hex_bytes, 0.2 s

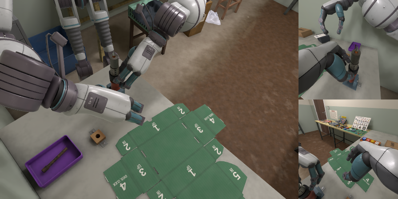R -23 452 274, 21 88 43, 93 -5 -37, 50, tips 21 23 153, 30 93 155, 6 93 155. L -44 539 458, -55 84 4, 11 2 99, 39, tips 23 -24 154, 30 -84 155, 6 -82 154. Base. Camera 1491, 9 83 55, 99 -11 0

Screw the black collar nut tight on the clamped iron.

80080080080080080093980080080080080080080080080074481878E7EA9827FBA518028377F98007CC7FD8007C2801800800800
